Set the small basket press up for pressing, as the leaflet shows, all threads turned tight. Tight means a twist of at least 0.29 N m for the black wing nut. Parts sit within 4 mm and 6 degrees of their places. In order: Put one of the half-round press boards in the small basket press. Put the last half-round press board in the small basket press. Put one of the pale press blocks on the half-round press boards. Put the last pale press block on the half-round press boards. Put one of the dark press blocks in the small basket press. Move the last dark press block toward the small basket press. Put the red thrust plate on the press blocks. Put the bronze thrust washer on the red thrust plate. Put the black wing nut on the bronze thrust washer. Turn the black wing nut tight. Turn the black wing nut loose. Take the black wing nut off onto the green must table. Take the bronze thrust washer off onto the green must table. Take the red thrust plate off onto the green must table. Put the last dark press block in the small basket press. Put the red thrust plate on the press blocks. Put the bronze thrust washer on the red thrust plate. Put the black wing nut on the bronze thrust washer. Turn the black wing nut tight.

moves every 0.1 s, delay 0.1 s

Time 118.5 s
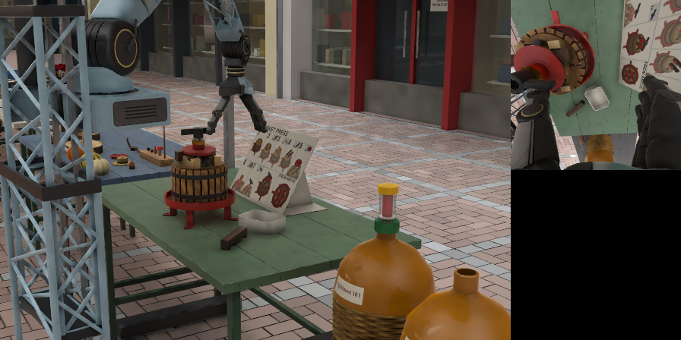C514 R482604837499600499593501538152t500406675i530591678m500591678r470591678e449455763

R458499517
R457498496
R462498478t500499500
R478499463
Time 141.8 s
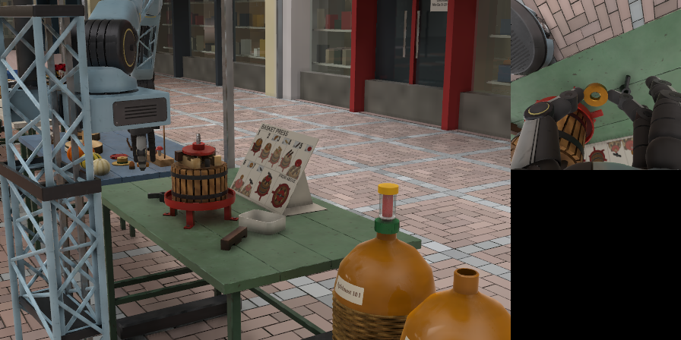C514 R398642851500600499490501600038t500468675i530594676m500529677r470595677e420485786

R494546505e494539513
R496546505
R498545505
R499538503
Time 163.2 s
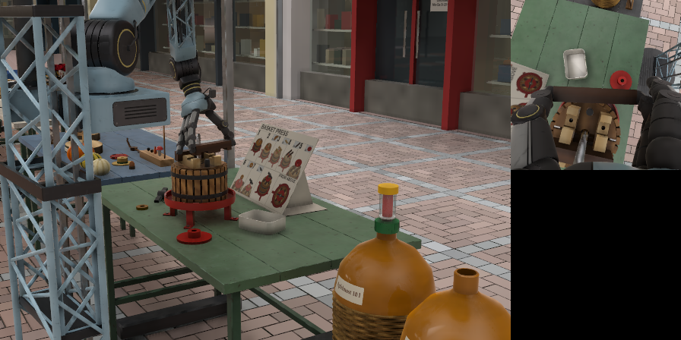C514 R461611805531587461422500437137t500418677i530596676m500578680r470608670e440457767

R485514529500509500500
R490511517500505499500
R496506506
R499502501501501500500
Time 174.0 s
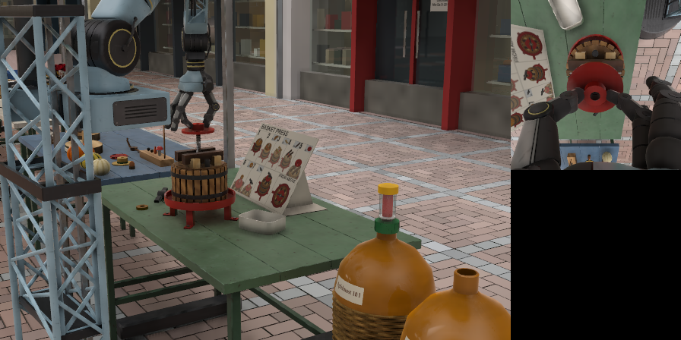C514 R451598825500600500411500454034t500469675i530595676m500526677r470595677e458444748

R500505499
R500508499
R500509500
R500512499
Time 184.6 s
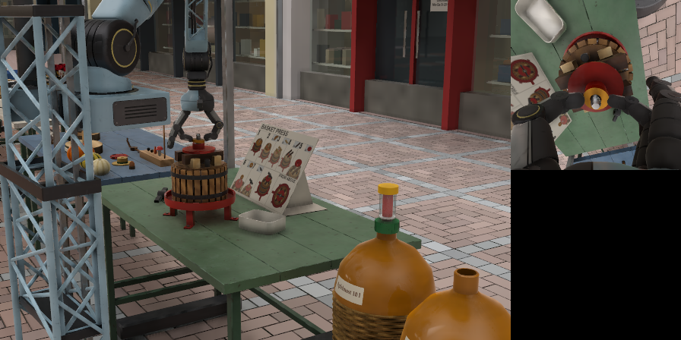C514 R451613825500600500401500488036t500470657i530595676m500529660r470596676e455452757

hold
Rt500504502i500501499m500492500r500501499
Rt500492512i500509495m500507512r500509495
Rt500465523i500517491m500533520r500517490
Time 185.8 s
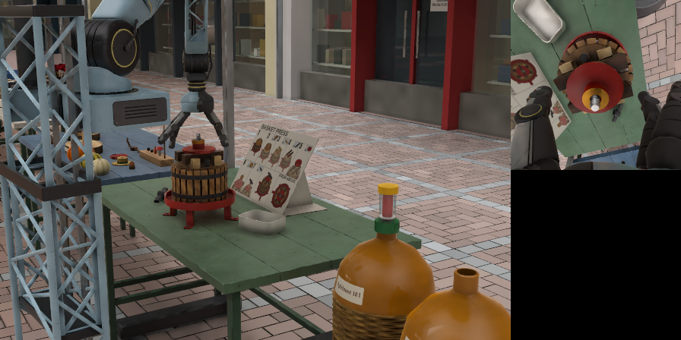C514 R451614825500600500401500488152t500407676i530625657m500590678r470625657e455452757

R501477500t500501500
R500477499
R497482504500498500500t500503500m500496500e494491494
R492490511499496500500t500505500m500494500
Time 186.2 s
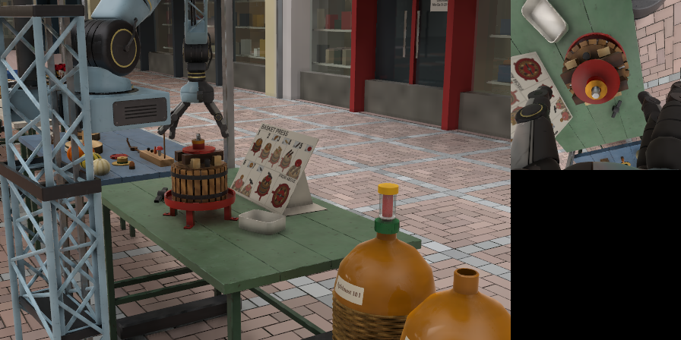C514 R451605825500600500401500486152t500409676i530625657m500588678r470625657e454447753

R485496520499492499500m500495500
R479500530498488498500t500504499m500495500
R473504538498484497500t500503499m500497500
R468508544498481497500t500503500
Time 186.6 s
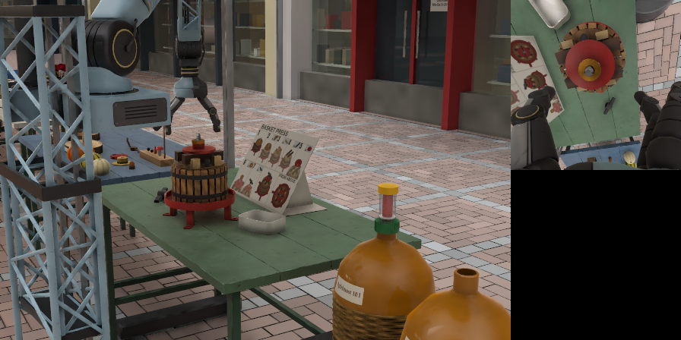C514 R442604838502600498405501469142t500415676i530625657m500581678r470625657e450452760

R465511547499479497500t500505502i500499501m500491502r500498502
R465515548499479496500t500501500i500500499m500501500r500500501
R466519547500478495500m500502500
R466524545500477496500t500500499m500504499
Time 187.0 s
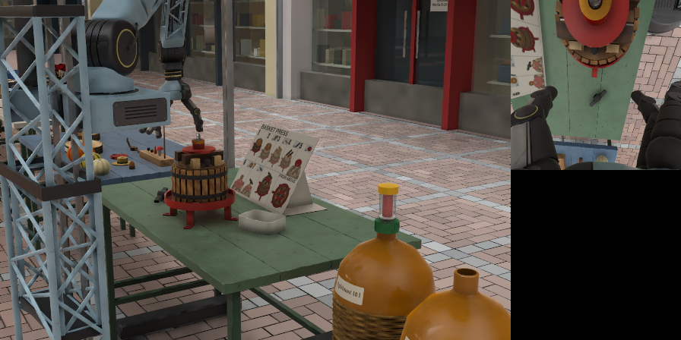C514 R427610858509600497420505441138t500417676i530622660m500579679r470624658e441468774

R468529542500477496500i500503497r500501499
R471533540501477495500i500503497
R472538537502477495500i500503497
R475544533502478496500
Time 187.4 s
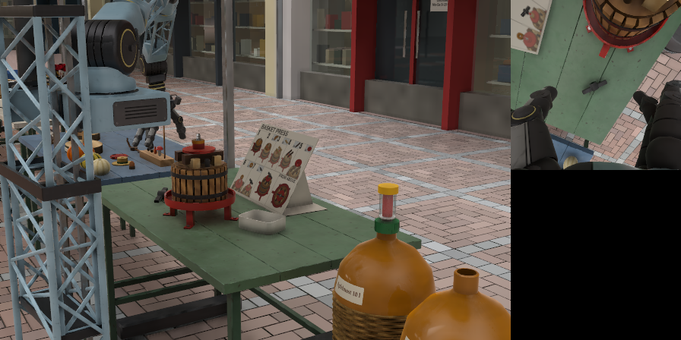C514 R416622874515599499442508419139t500418676i530620661m500580678r470623658e432483784

R480550527502479497500i500503497
R485555520503480497500i500503497
R491555512503483497500i500503497
R497551503503487498500i500503497
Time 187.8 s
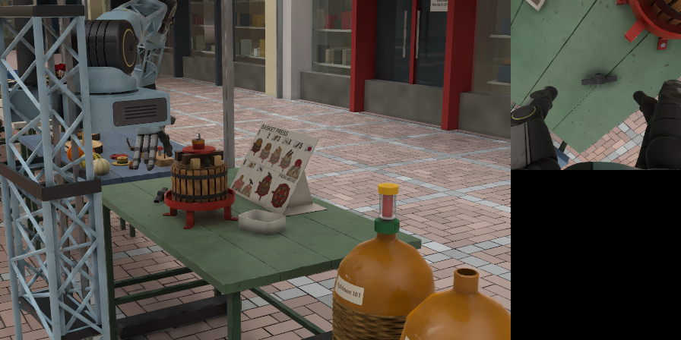C514 R407644885519598506469511405139t500418676i530617664m500580678r470623658e423506791

R501541499503491499500i500504496
R502529497502494499500
R501517497i500506495
R501507498501499500500
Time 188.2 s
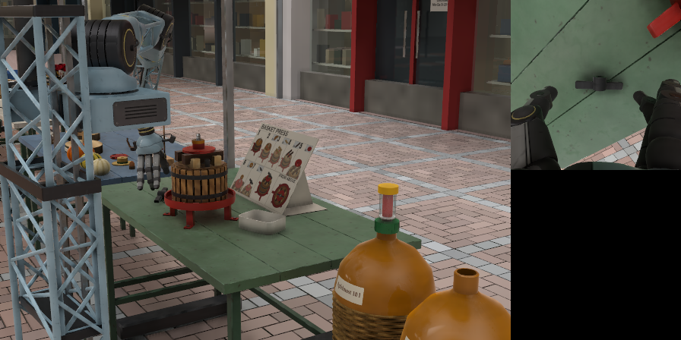C514 R407660885520598510482514403139t500418676i530616665m500580678r470623658e420520793

R502501499
Ri500505496
Ri500505496
Ri500505496
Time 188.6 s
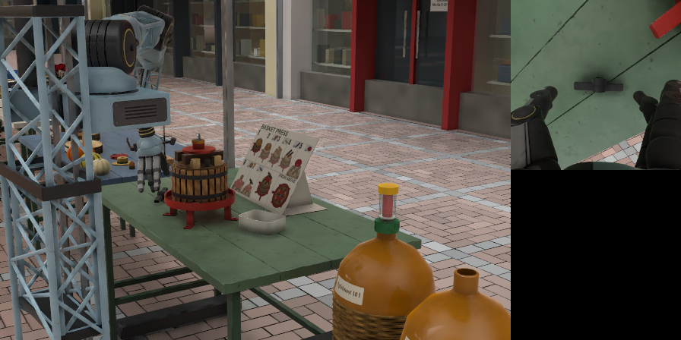C514 R408661885520597511482514403139t500418676i530620661m500580678r470623658e420519793

R500501500i500504496
R500509499
R499518499
R500522499
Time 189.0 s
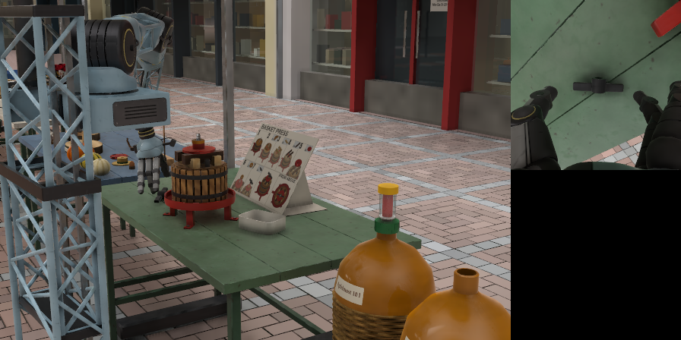C514 R408665885519598511482514403139t500418676i530624657m500580678r470623658e420523794

R500521500t500502500m500499500
R500520499t500505500m500495500
R500518499
R500511500m500496500
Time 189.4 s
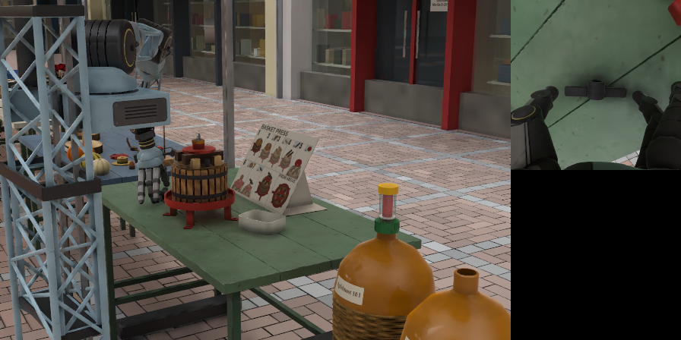C514 R408673885520598510482514403132t500422676i530624657m500578678r470623658e418531794

Rt500504500m500494500
Rt500506500m500491501
Rt500509500m500488501
Rt500508500m500485501
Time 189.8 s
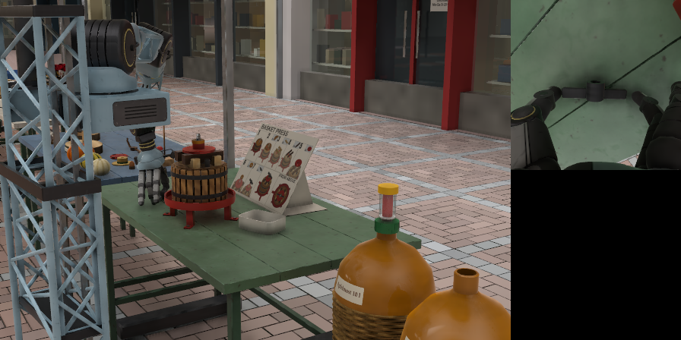C514 R408674885519598509482512402125t500427676i530624657m500576677r470623658e418532794

Rt500495500m500484501
Rt500497500m500493502r500501499
Rt500507502i500495504m500481503r500499501
Rt500520502i500493506m500466502r500495504
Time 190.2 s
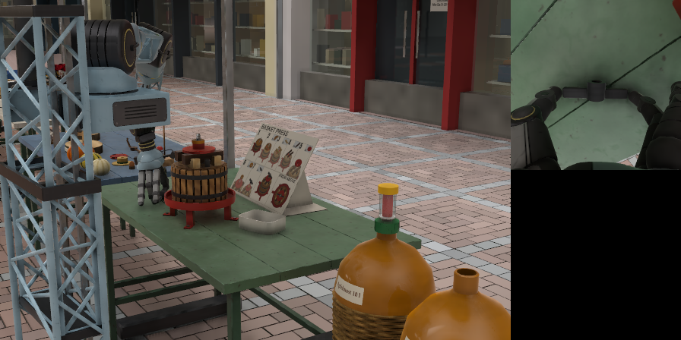C514 R407674885519598509482512402119t500427676i530623658m500570677r470623659e418532794

R501503501t500526501i500492506m500456499r500492507
Ri500492506r500492507
Rt500528499i500492506m500455496r500492506
Ri500492505r500493505
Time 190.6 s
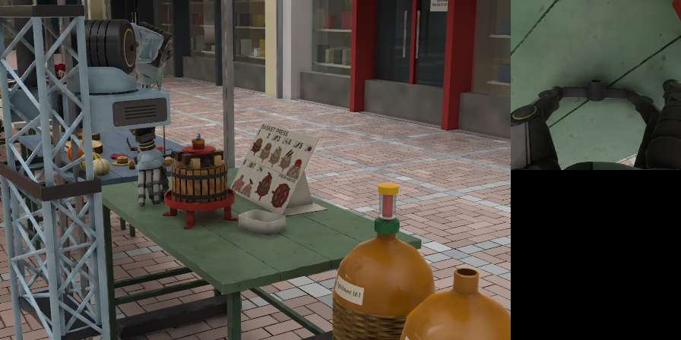C514 R407674885519598509482512402113t500430677i530615665m500567678r470615665e418532794

Ri500492505
Ri500492505r500499500
Ri500492505
R501502500i500492504r500501499
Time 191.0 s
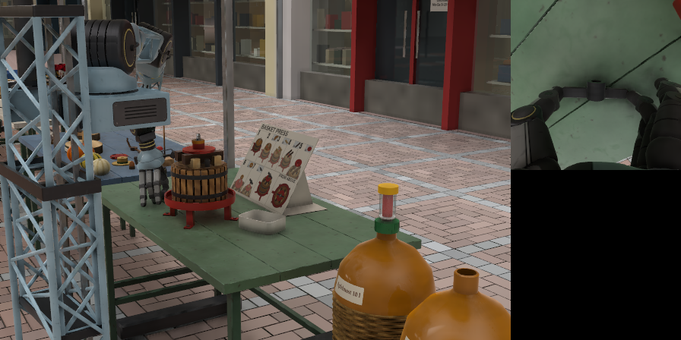C514 R407674885519598509482512402113t500431677i530604672m500567678r470606672e418532794

R501495500503501499500i500491504
R500487500503502500500
R499482499503506504500
R499485497503512509500t500529498m500458493
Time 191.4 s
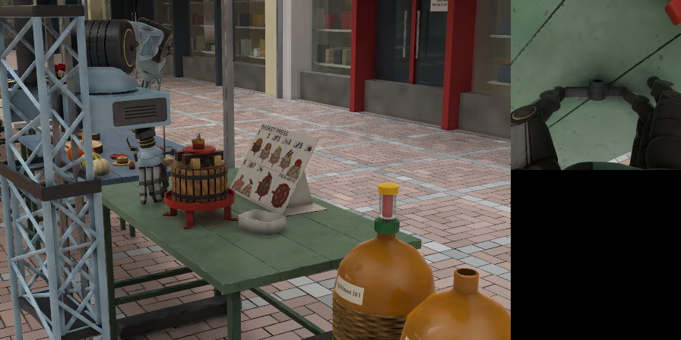C514 R407669884517598510477514404102t500435676i530595675m500561679r470603673e420527794

R499487497504518513500
R498487495505522517500
R497489493506524518500
R497488494508525518500
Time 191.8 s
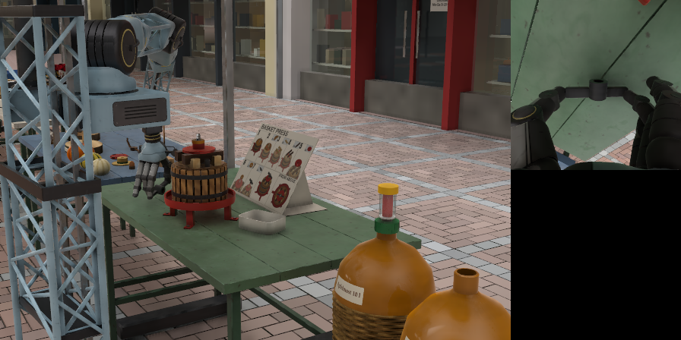C514 R406665883499599515446512417102t500435676i530595676m500561678r470603674e432519792

R495489493510525518500
R496490493512524517500
R496495492513523514500
R495499492513523512500
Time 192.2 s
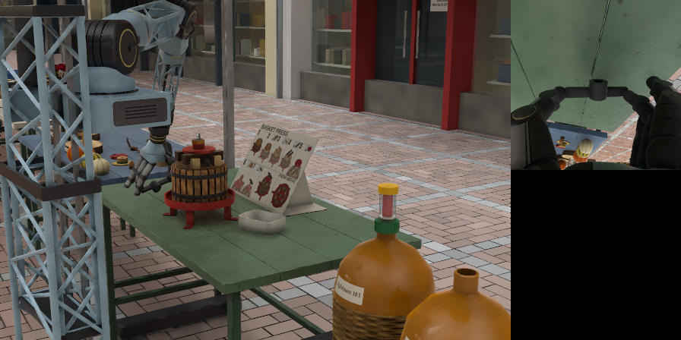C514 R404662880485594532420508440102t500435676i530595676m500561678r470603674e439510789

R493502492514522511500e455481505
R495503493514520509500e449491506
R497505493514520507500e447501506
R495506494516521506500e441509505
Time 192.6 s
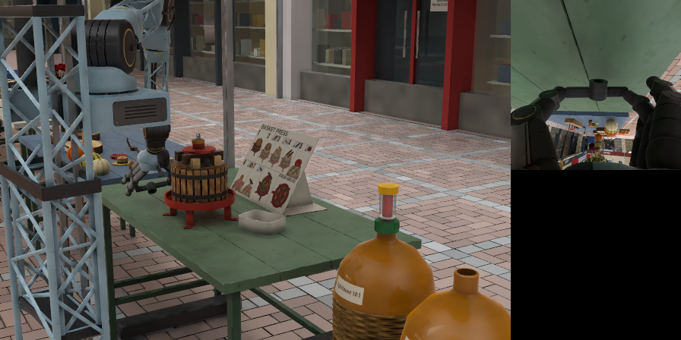C514 R402664878486581557404502474102t500435676i530595676m500561678r470603674e417503791

R494507494517523504500e439517504
R493507494517522502500
R494507493516520501500
R496505494513516500500
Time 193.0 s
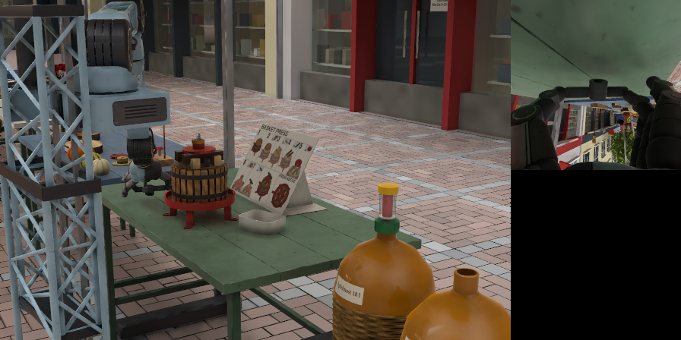C514 R400667875504564577400499506102t500435676i530595676m500561678r470603674e395512792

R497503496509511499500
R498501498504506499500
R498500499
hold
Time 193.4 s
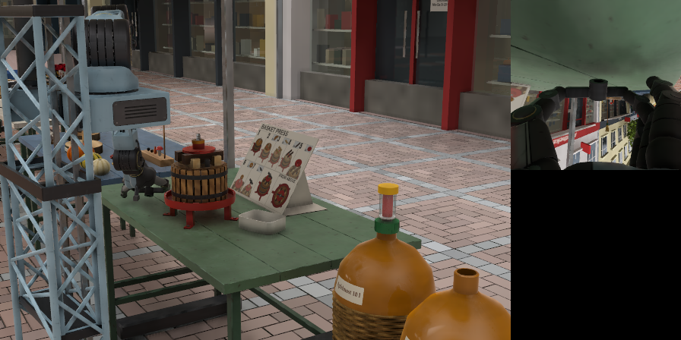C514 R400668875513558581401499516102t500435676i530595676m500561678r470603674e388516792

hold
hold
R500500500
R500504500
R500508500
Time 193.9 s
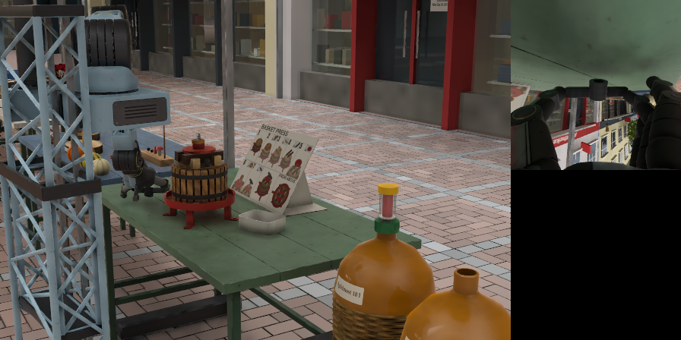C514 R399668875513558581401499516102t500435676i530595676m500561678r470603674e388516792

R500509499
R500508499
R500504499501500500500
hold
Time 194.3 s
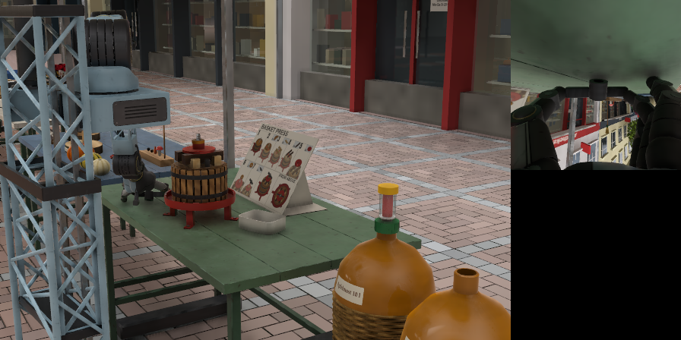C514 R399672875513557581401499516102t500435676i530595676m500561678r470603674e388520792

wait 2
R500501500t500514500m500478499r500503498
Rt500499500m500499500r500501500
Rm500501500
Rt500499500r500501499
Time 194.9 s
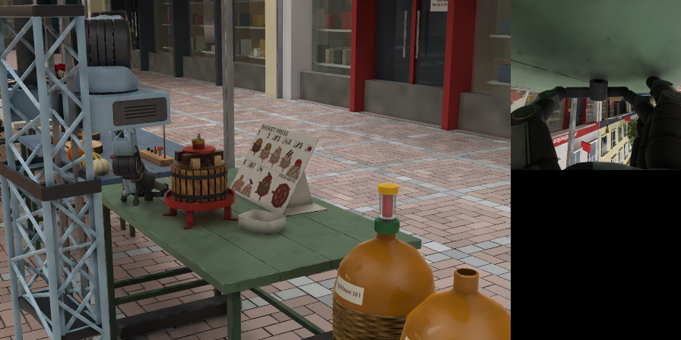C514 R399672875513557581401499516104t500434676i530595676m500562678r470602674e388521792

Rt500499500m500501500
Rt500498500i500502499m500502500
Rt500493501i500507497m500507500r500506497
Rt500487501i500519490m500516500r500513491
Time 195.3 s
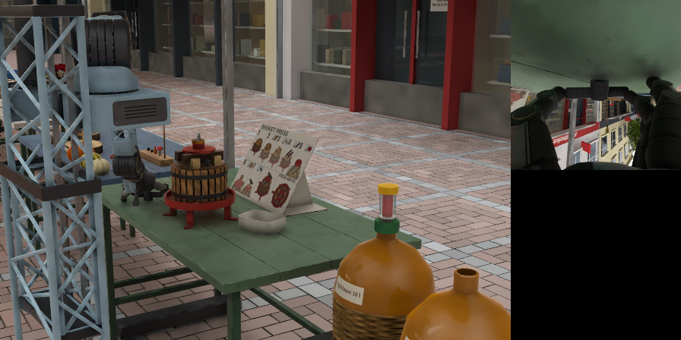C514 R399672875513557581401498516108t500432676i530596675m500564678r470603673e388521792

Rt500485501i500521488m500516500r500514490
Rt500487499i500520486r500512491
Rt500493499r500511491
Ri500507494
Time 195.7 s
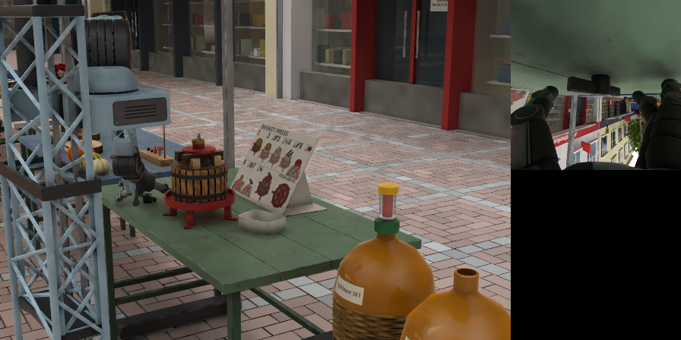C514 R399672875513557581401499516141t500416677i530619662m500580679r470618663e388521792

Rt500501500r500505496
hold
Rt500502500i500501499r500501499
hold
